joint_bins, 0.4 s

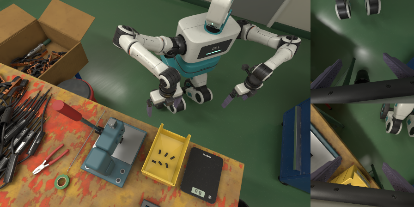R joints -4 123 18 101 -55 95 -161, 369 -417 888, 0 0 -100, 0 100 0, 128. L joints 112 10 -91 82 -69 95 -107, 440 -7 830, 0 0 -100, 0 100 0, 128. Torso joints 114. Camera 687 -640 1659, -41 23 -88, 38 92 6

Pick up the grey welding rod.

129 130 128 127 130 129 127 255 130 128 128 127 129 129 127 255 108
